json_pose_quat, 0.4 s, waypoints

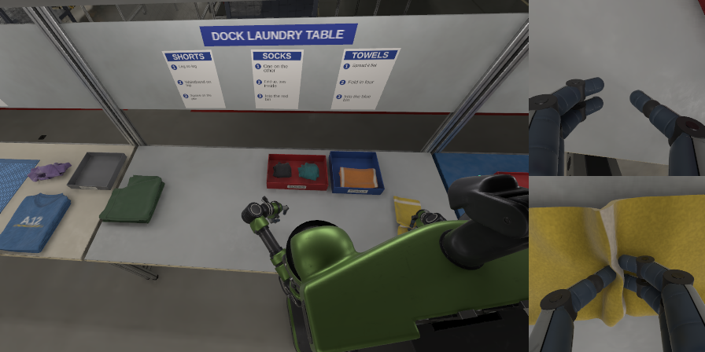R 314 -445 21, 0 0 -100, -94 34 0, 1, tips 0 -9 144, 12 10 146, -12 9 146. L 444 235 138, 12 -32 -94, 33 -88 34, 28, tips 0 23 145, 12 -22 146, -12 -22 146. Base. Camera -43 331 1248, 55 -4 -83, -14 -99 -5
{"right": {"position": [0.314, -0.445, 0.021], "rotation": [0.000, 0.573, -0.820, 0.001], "gripper": 0.001, "thumb": [0.000, -0.009, 0.144], "index": [0.012, 0.010, 0.146], "middle": [-0.012, 0.009, 0.146]}, "left": {"position": [0.444, 0.235, 0.138], "rotation": [0.171, 0.969, 0.174, 0.033], "gripper": 0.028, "thumb": [0.000, 0.023, 0.145], "index": [0.012, -0.022, 0.146], "middle": [-0.012, -0.022, 0.146]}, "base": [0.000, 0.000, 0.000]}

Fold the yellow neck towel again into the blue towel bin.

{"right": {"position": [0.314, -0.445, 0.040], "gripper": 0.000, "thumb": [0.000, 0.014, 0.131], "index": [0.012, -0.009, 0.137], "middle": [-0.012, -0.009, 0.137]}, "left": {"position": [0.444, 0.235, 0.137], "rotation": [0.174, 0.969, 0.170, 0.034], "thumb": [0.000, 0.023, 0.146]}, "base": [0.000, -0.001, -0.001]}
